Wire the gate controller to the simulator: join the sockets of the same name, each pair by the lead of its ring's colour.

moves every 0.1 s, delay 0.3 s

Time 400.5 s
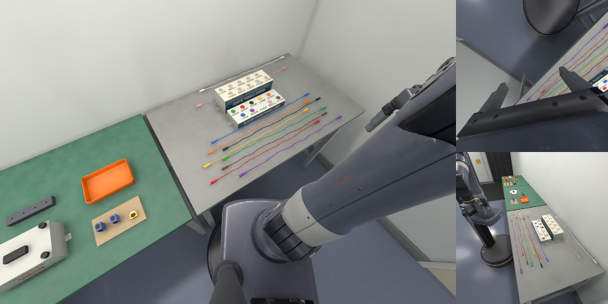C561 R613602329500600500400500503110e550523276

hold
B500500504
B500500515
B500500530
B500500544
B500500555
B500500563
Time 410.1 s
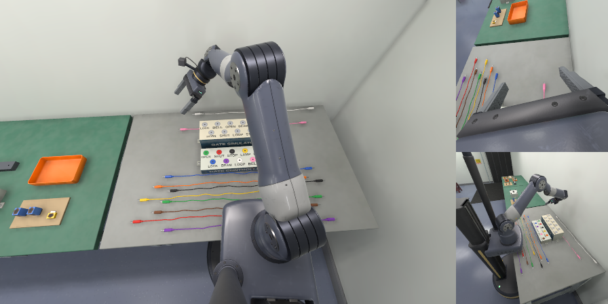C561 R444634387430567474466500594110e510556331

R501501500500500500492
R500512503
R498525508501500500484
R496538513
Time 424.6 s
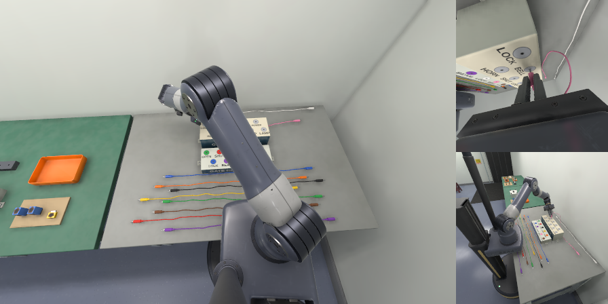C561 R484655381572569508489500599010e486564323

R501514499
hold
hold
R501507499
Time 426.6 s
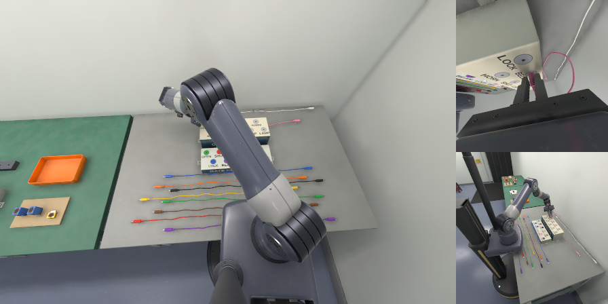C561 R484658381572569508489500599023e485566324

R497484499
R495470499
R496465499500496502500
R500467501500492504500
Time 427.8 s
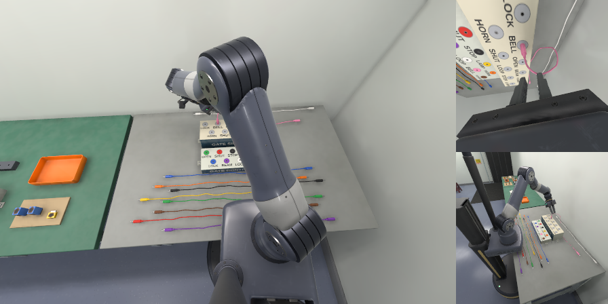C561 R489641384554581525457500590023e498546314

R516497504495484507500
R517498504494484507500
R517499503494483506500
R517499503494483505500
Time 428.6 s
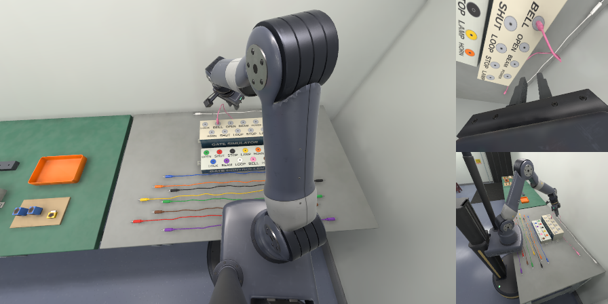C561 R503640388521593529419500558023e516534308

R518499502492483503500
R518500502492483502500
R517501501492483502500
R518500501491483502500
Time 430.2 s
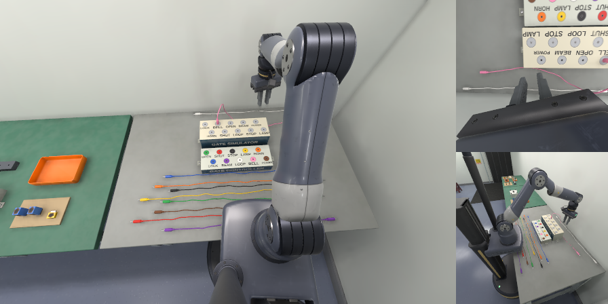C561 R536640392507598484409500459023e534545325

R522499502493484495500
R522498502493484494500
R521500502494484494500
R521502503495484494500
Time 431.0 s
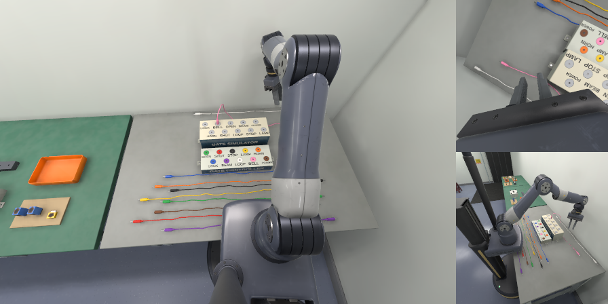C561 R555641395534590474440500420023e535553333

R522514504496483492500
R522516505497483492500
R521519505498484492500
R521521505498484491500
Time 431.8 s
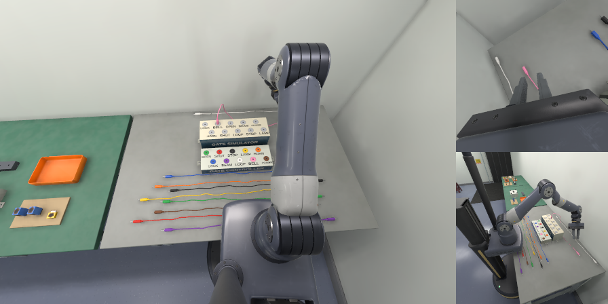C561 R573654400563577489483499401023e535558337

R515523504501489494500
R511523502500494496500
R507518501500497498500
R504511500
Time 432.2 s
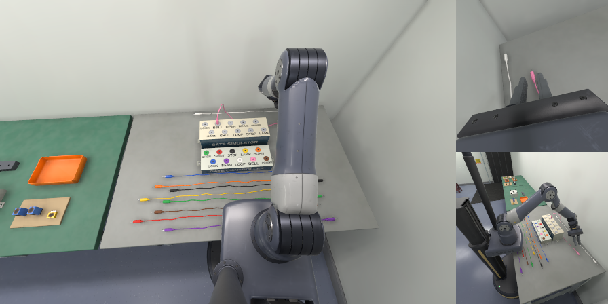C561 R582666403573568506508500400026e537564341

R502505499
R501503499
hold
hold
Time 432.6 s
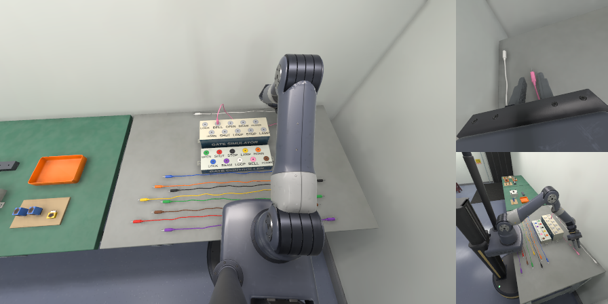C561 R584672403574567508511499401026e538568343

hold
hold
hold
R499499499
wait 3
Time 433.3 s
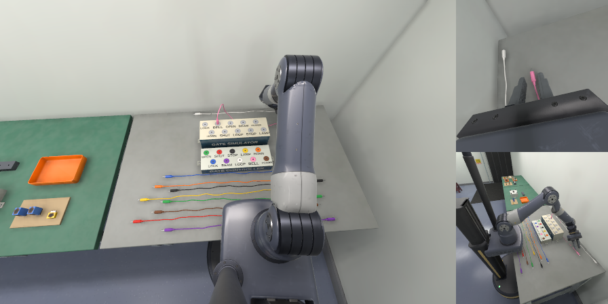C561 R584673403574567508511499401026e538568343

R506507501500500500494
R512515502500501500500
R513519501
R511518501
R507514500
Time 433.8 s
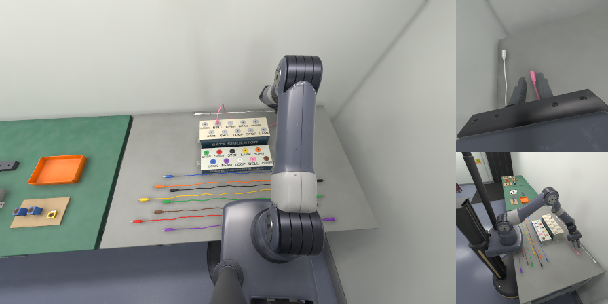C561 R585675404574567507510499401020e539571345

R504510500
R502505499
R501501499
hold
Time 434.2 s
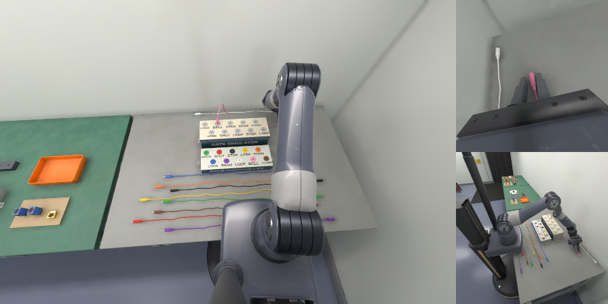C561 R589682404574567507510499400020e541576347

R501500499500500500480
hold
hold
hold
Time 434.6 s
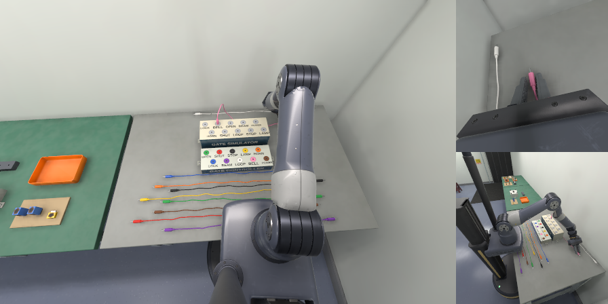C561 R589683404574567507510499400019e541577347

hold
hold
R500487498
R499472497500501501500
R495459494500500504500
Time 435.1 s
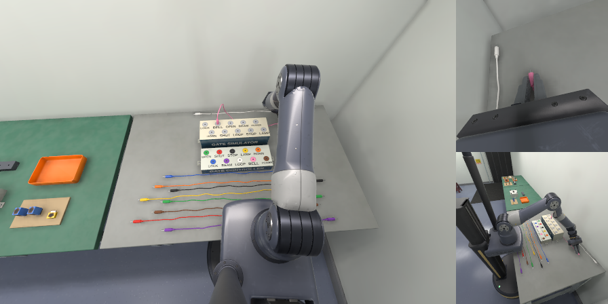C561 R589683404574567507510500400011e541577347

R491455490500500507500
R487452486499500509500
R484453482498499512500
R481454479498499514500
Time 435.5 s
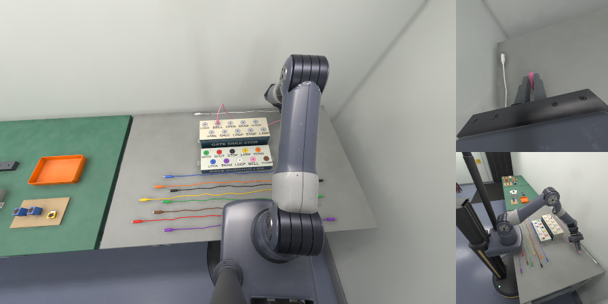C561 R587667402570571507510500400011e541563340

R479458477498500516500
R476465475498499517500
R473474473498499519500
R472484473498499520500
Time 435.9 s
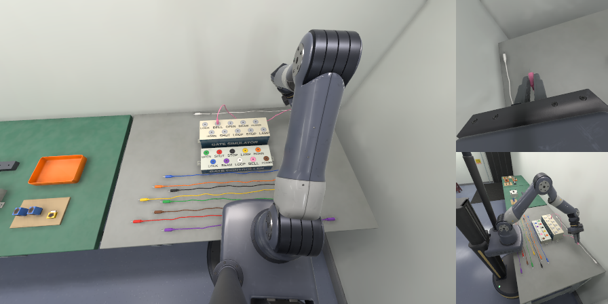C561 R579648394555583506511500401011e541545325

R473492473497499519500
R473498473497499519500
R472501473497499519500
R472501472497499520500
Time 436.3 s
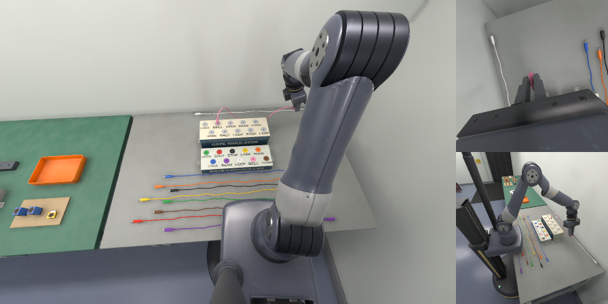C561 R569640384533594505512500401011e541536314

R472500472497499520500
R473500473497499519500
R473500474497499519500
R473500474497499519500
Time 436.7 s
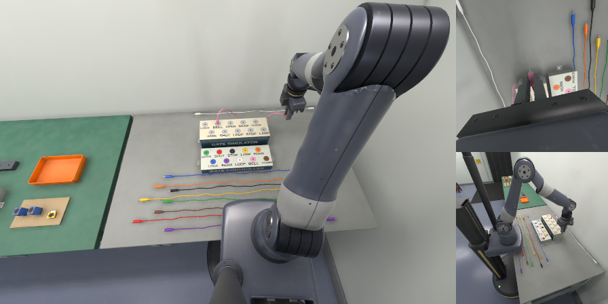C561 R556640372504600501514500401011e542531305

R474502473497499519500
R473505472497499519500
R473509473497499519500
R473515473497498519500
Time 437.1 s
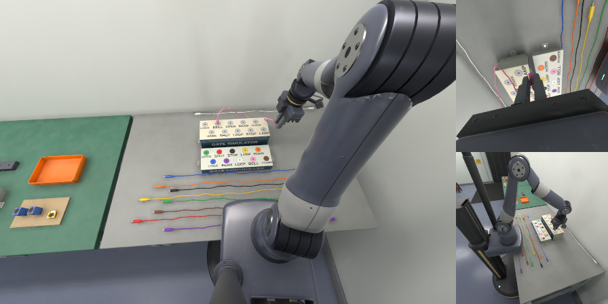C561 R543640359473596496515500401011e544528299

R474521473497498518500
R476527475497499517500
R479532478497499515500
R487531486498500510500
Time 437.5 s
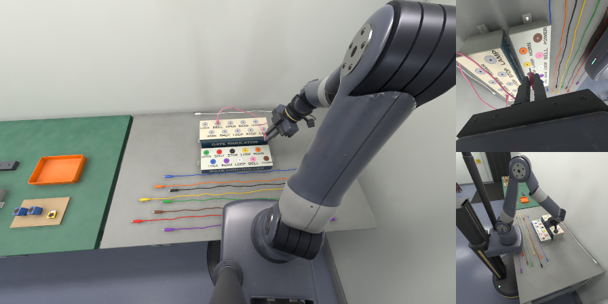C561 R531646347447584491517500402011e547530302

R495525494500500504500
R499518498500500501500
R500511499
R501506500
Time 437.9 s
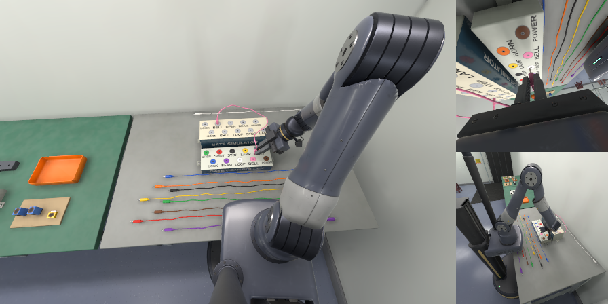C561 R525659341435575488518500402011e552538314

hold
R500500499
R500500499
hold
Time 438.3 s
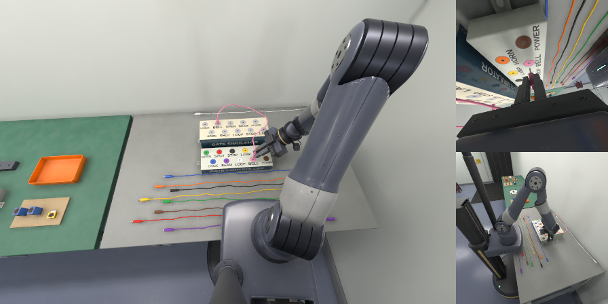C561 R525663341435575488518500402011e553540317

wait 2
R499505499
R499510498
R499510499
R500508499
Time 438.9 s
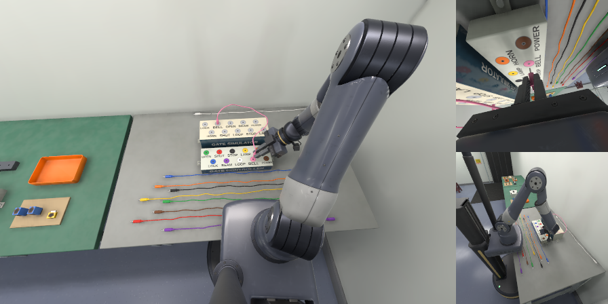C561 R524664341435575488518500402011e553541318

R500505499
hold
hold
R500501499
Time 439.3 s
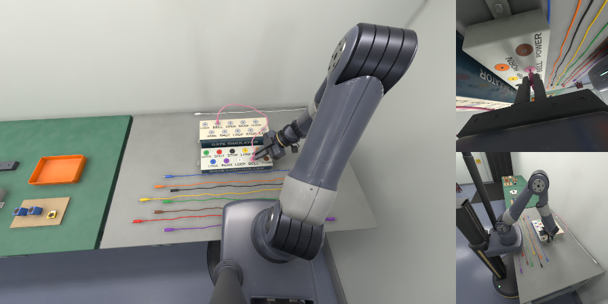C561 R524667341434574488518500402011e554543321

R500502499
R500506499
R500510499
R500512499
R500514499
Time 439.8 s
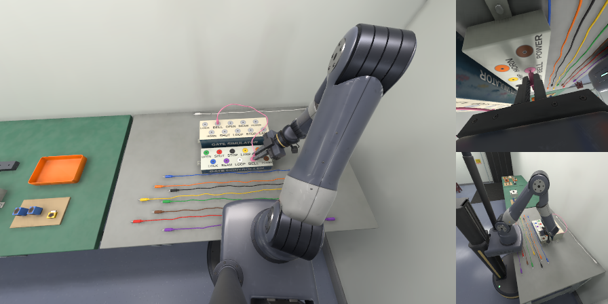C561 R524668341434575488518500402011e554544321

R500511499
R500510499
R500507499
R500504499
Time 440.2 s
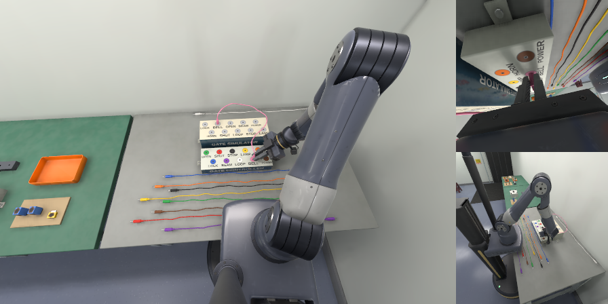C561 R524670341433573488518500402011e555546324

R500501499
R500498499
hold
hold
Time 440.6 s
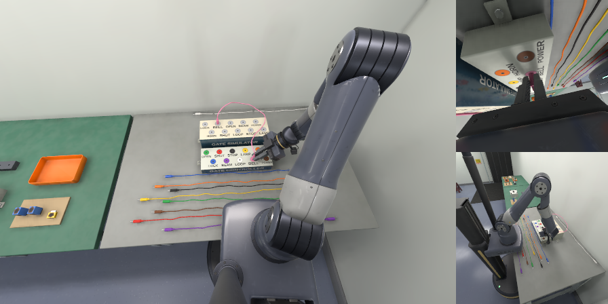C561 R524669341434574488518500402011e555545323

hold
R501498499500500500512
hold
hold
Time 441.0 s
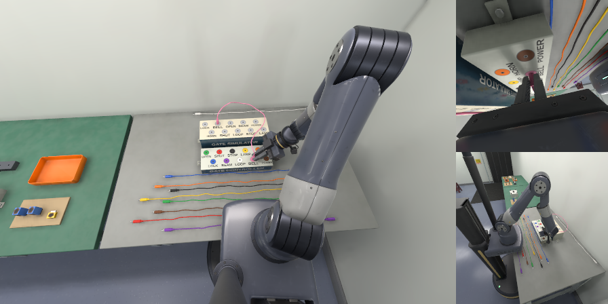C561 R524670341435575488518500402011e554545322

hold
R502493500
R505481500
R509470503501500499500
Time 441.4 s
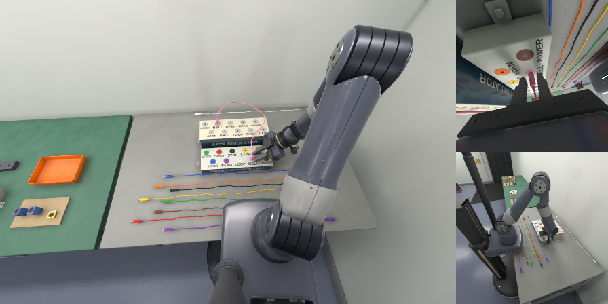C561 R524669340435575488518500402023e554545322

R515464507501500496500
R521467514501500492500
R527475523502500487500
R531481529503501483500
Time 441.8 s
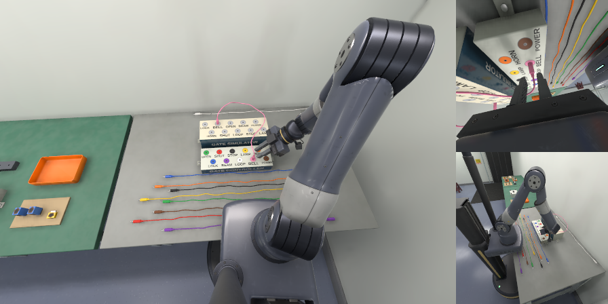C561 R528657343437577489518500402023e552537312

R532486530503501482500
R532490531503501482503
R532494531503501482500
R532497530503501482507
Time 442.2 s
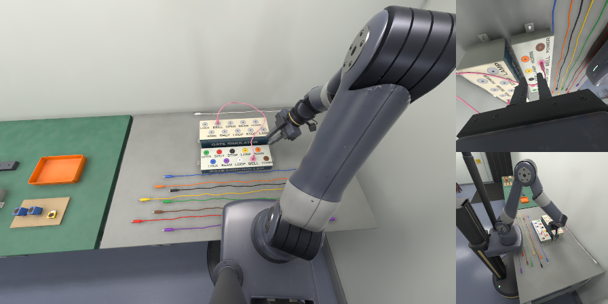C561 R541648354456590493517500401023e549532305

R533499531503501482500
R533499530503501482508
R533500530503500482500
R533500530503500482507
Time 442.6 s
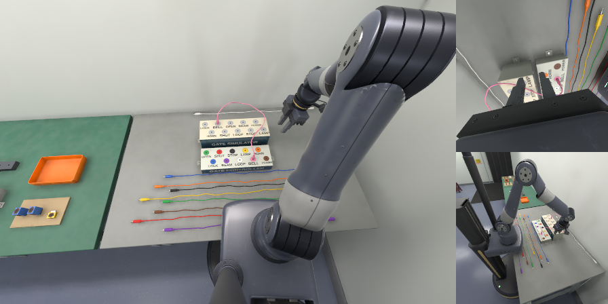C561 R554647366479598496516500401032e548533307

R533500530503501482500
R533499530503501481508
R533499530503501481500
R532500530503501482507
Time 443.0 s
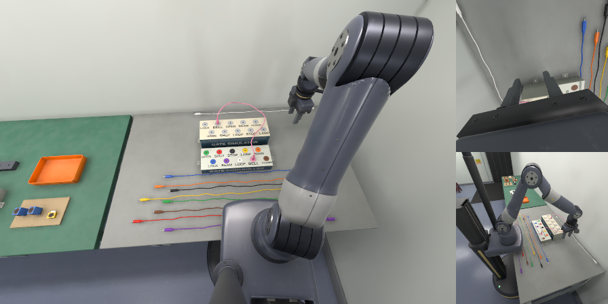C561 R568647380505600501515500401047e548536313

R532501530503501482500
R533505530502501481508
R533510530502500481500
R532518529503500482507
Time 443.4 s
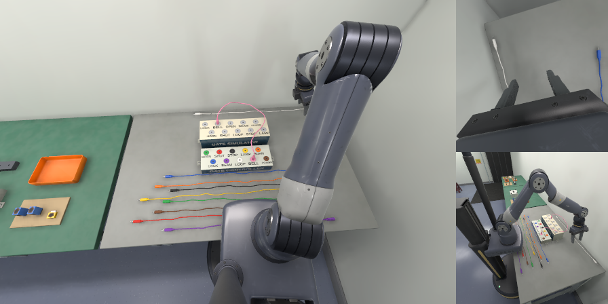C561 R585647396536593505513500401062e548545324

R531525528503501482500
R530530527502501483505
R527533524502500485500
R522533518502500488500
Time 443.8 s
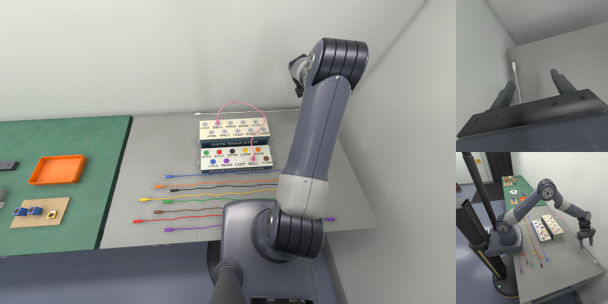C561 R599654409560580507512500401077e549559336

R515528510501500492500
R509521504
R505513501
R502508499
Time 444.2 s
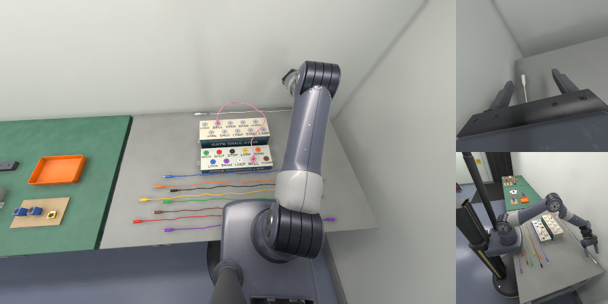C561 R607666417572568508512500401082e551573344

R501505499
hold
hold
R500500499500500499500
